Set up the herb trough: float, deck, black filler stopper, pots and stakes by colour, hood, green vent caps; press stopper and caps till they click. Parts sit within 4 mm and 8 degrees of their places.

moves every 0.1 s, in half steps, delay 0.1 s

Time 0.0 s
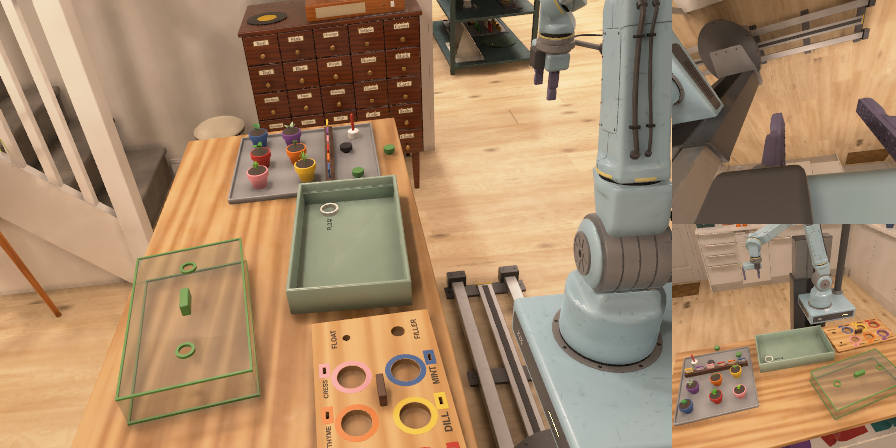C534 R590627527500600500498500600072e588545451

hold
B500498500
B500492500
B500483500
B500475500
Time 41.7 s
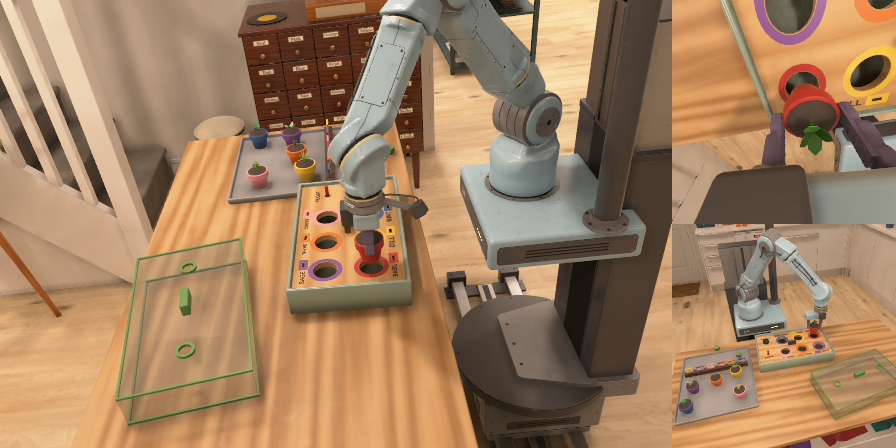C534 R493662461500600500502500600053e533562512

R500500500
hold
R500500500
hold
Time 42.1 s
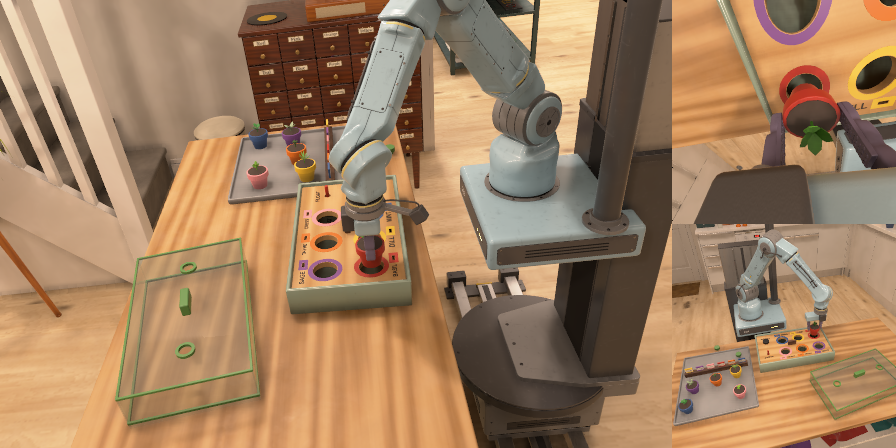C534 R494664461500600500502500600053e532563512

hold
hold
R498516501
R495532503
R498538501
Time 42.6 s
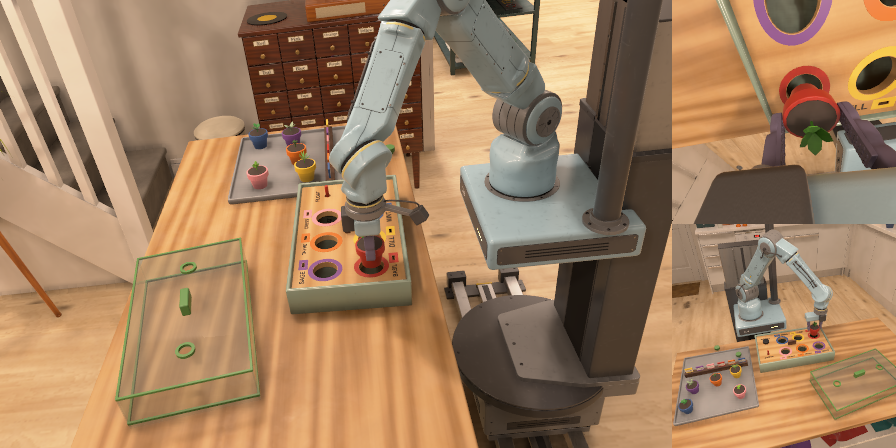C534 R493666461500600500502500600053e531564511

R502536501
R500528500
R500520500
R500510500
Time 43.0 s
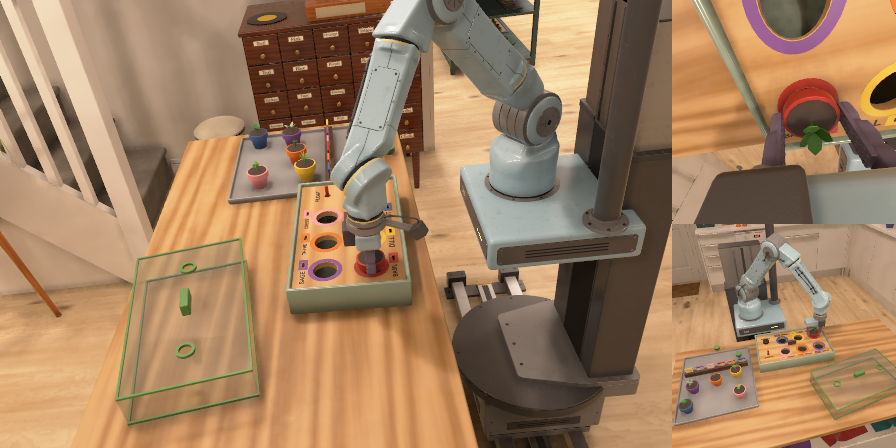C534 R493673461500600500502500600053e529567509

hold
hold
R500500500499500502510
hold
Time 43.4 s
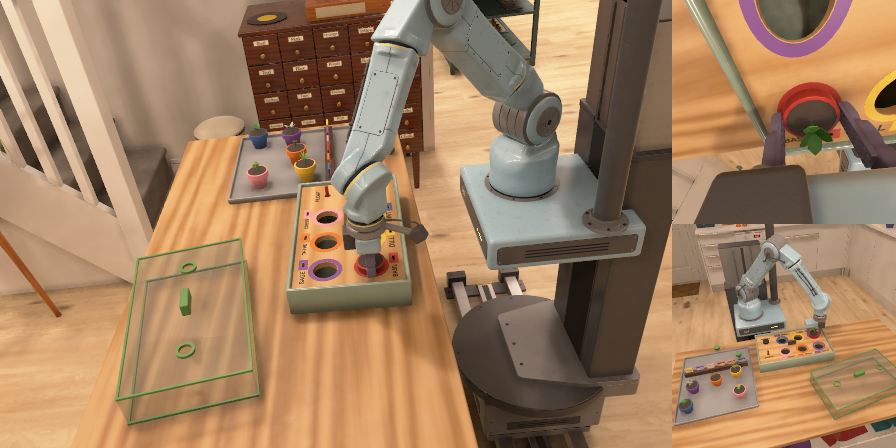C534 R493674461500600500502500600053e528567508

hold
hold
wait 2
R501494498
R499486498
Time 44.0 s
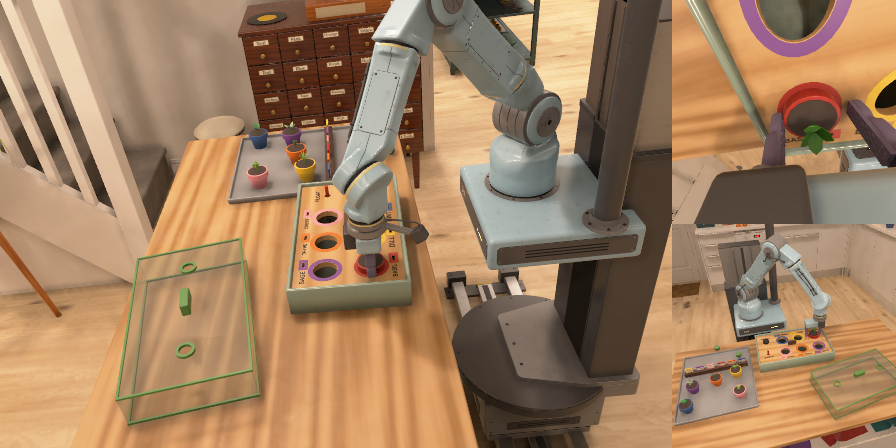C534 R493674461499600500502500600063e529567508

R499464498
R499442502
R497418510
R493410523501500498505
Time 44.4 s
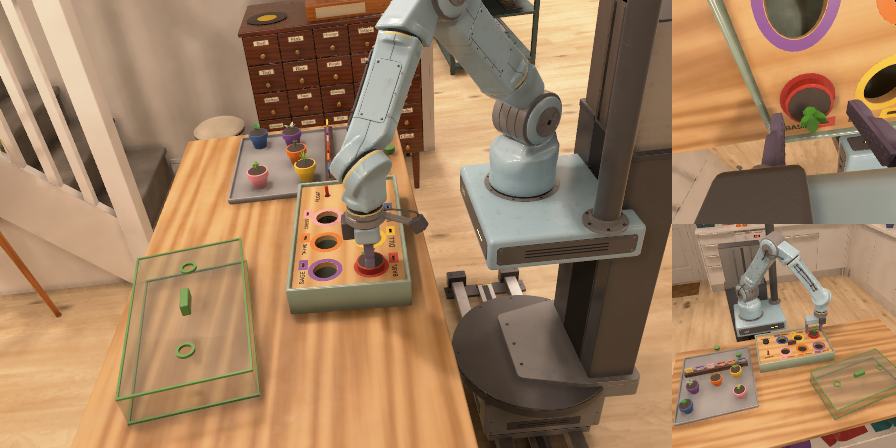C534 R493666461499600500502500600063e532563511

R484434554
R473468584
R467492601
R469504603
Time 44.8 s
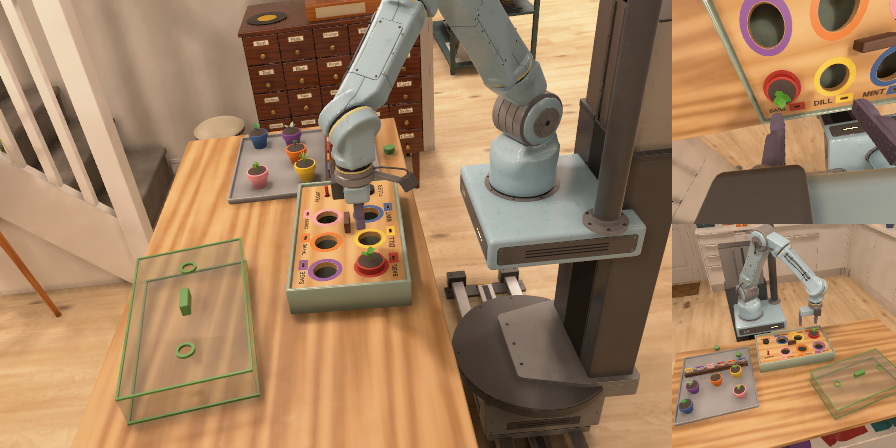C534 R488652475500600500502500600068e538556524

R469510603
R468512605
R468512605
R469510601
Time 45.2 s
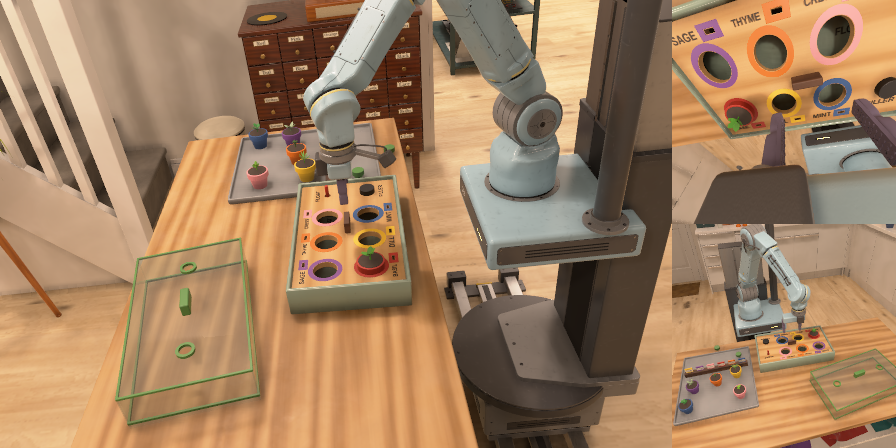C534 R482654498500600500502500600068e537554534

R469510603e489500549
R468510605
R467512603
R469512603
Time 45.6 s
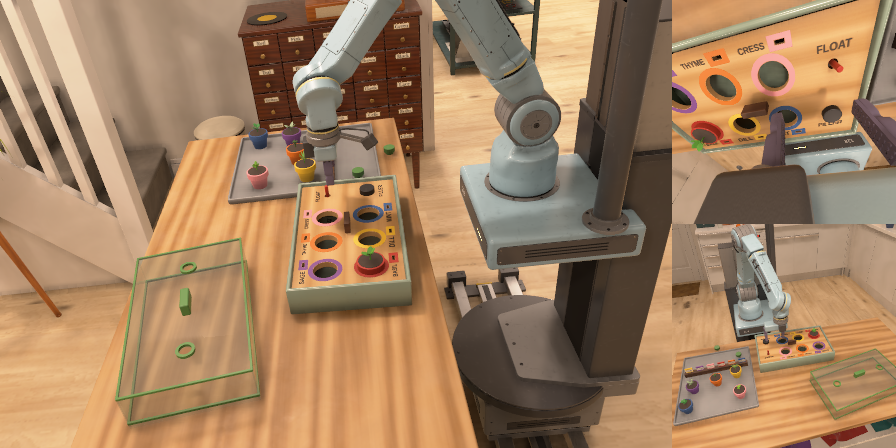C534 R475656519500600500502500600068e535554542

R469510603
R469510603
R469510601
R469510603
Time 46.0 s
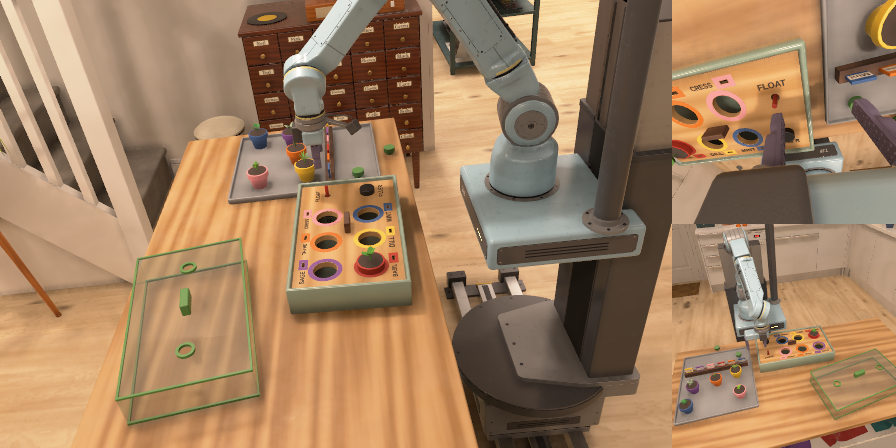C534 R468658541500600500502500600068e531557551

R467510603501500502500
R467512603
R469512601
R468510605
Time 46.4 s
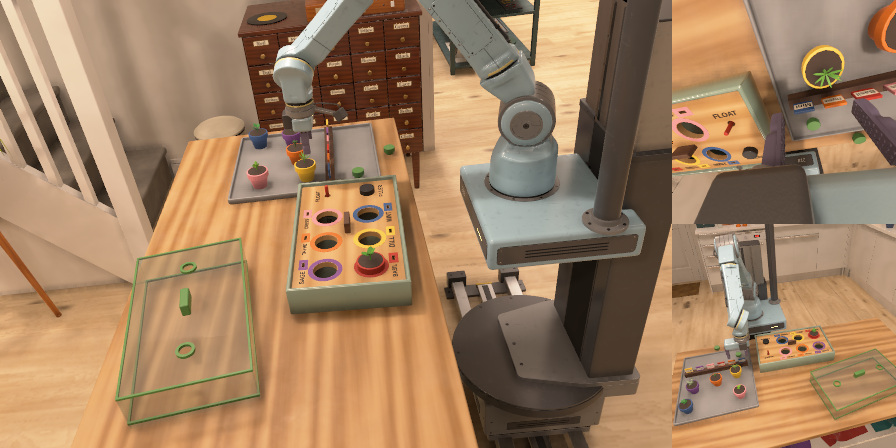C534 R460661567500600500502500600068e525562565

R469510603
R468512605
R469512603
R469510601
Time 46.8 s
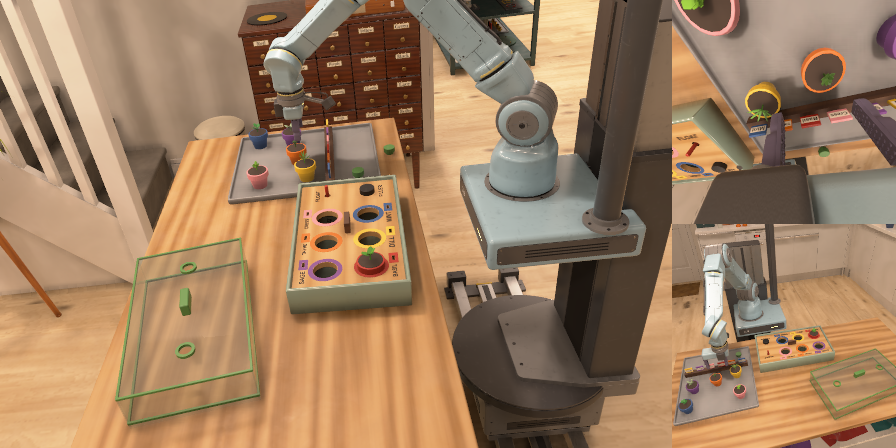C534 R453663590500600500502500600068e520570576

R469510601
R470512598
R477514575
R485516550
